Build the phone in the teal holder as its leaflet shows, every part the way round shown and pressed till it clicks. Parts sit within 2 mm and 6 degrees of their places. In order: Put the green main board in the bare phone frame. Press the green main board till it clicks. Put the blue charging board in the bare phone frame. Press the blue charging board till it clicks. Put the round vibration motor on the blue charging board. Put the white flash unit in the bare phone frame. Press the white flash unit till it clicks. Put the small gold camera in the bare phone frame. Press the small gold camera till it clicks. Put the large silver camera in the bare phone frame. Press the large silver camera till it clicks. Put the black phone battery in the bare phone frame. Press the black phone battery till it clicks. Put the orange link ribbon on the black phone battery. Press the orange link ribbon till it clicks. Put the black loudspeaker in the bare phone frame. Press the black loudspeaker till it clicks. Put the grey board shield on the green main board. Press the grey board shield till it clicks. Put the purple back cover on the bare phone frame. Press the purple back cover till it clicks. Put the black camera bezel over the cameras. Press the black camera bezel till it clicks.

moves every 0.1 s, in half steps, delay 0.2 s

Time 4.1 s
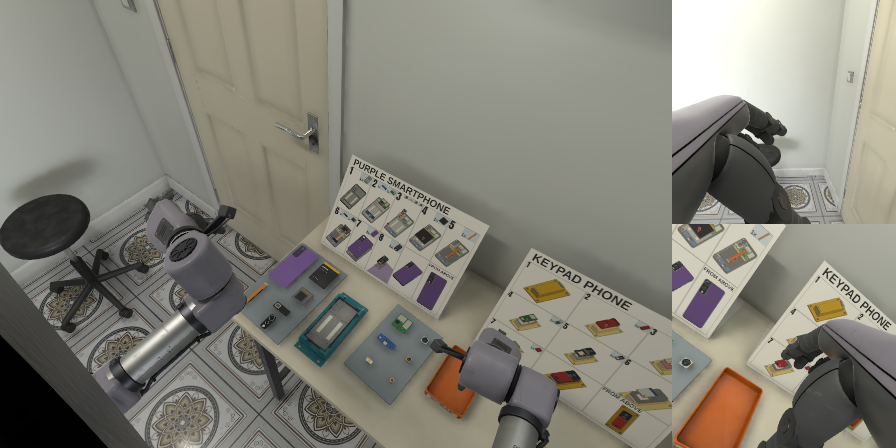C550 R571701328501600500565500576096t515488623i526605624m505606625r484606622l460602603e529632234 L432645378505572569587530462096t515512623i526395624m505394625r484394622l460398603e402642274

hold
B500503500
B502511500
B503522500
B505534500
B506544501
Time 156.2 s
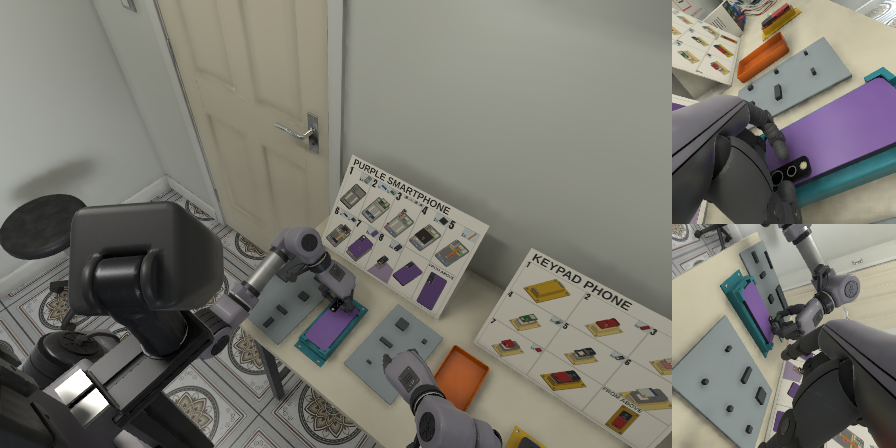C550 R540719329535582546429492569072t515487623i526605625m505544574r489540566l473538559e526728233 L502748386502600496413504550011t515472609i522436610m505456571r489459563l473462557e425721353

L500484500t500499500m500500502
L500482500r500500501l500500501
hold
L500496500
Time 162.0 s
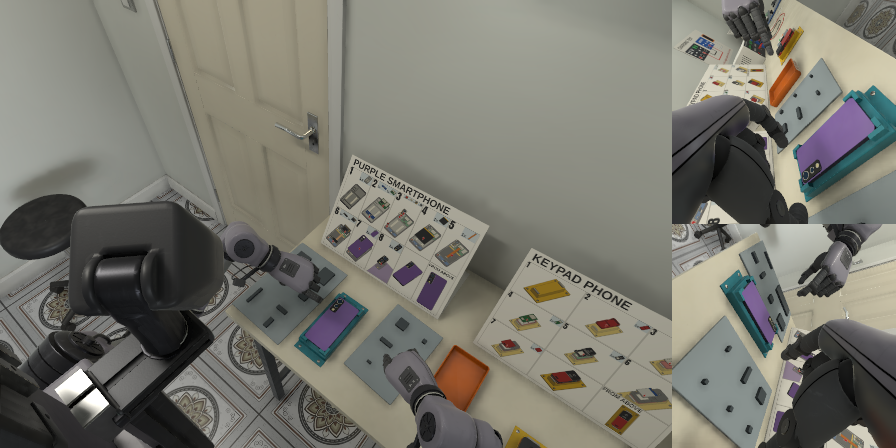C550 R540719329535582546429491569072t515487623i526605625m505544574r489540566l473538559e526728233 L479723383533589531417512554043t515494621i524415622m505456574r489460566l473463560e390727352

L467486493521502492500t500511500i501487501
L488496497508500497500t500510499i501488500
Lt500509498i501492499
hold
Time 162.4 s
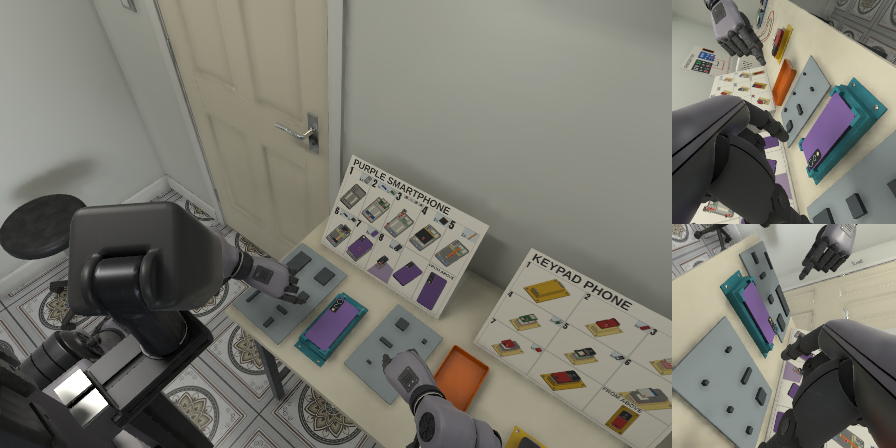C550 R540719329535582546429491569072t515487623i526605625m505544574r489540566l473538559e526728233 L471719382538582543418508557065t515507624i525399626m505456574r489460566l473463560e375724353

hold
hold
hold
hold
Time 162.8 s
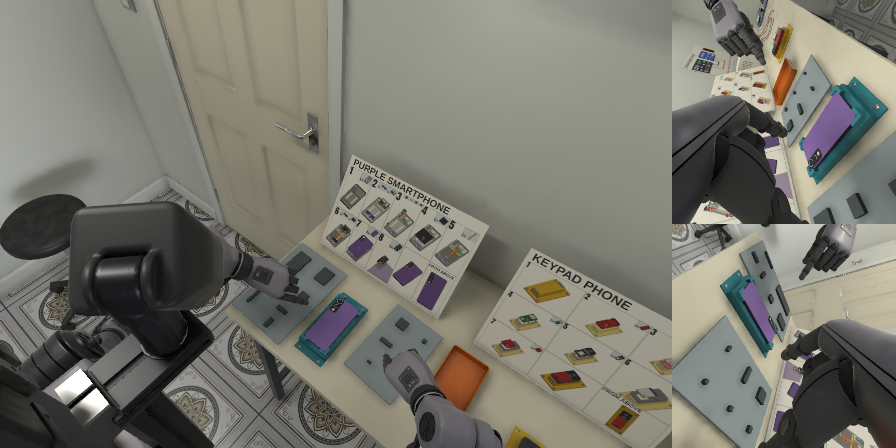C550 R540719329535582546429492569072t515487623i526605625m505544574r489540566l473538559e526728233 L471719382538582543418508556071t515512623i526397625m505456574r489460566l473463560e375724353

hold
hold
hold
hold
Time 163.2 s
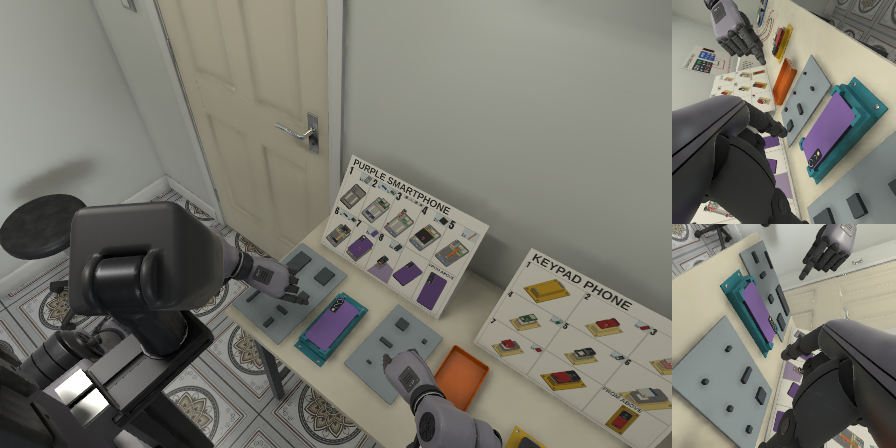C550 R540719329535582546429492569072t515487623i526605625m505544574r489540566l473538559e526728233 L471719382538582543418508556071t515512623i526397625m505456574r489460566l473463560e375724353

hold
hold
hold
hold
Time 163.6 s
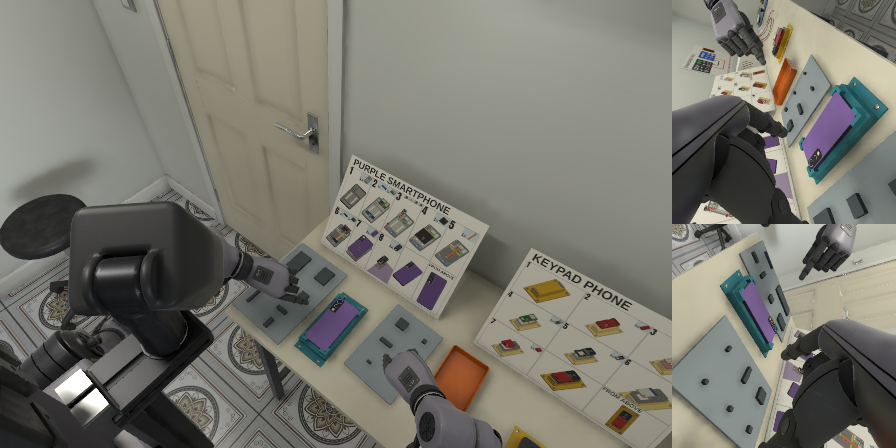C550 R540719329535582546429492569072t515487623i526605625m505544574r489540566l473538559e526728233 L471719382538582543418509556071t515512623i526397625m505456574r489460566l473463560e375724353

done
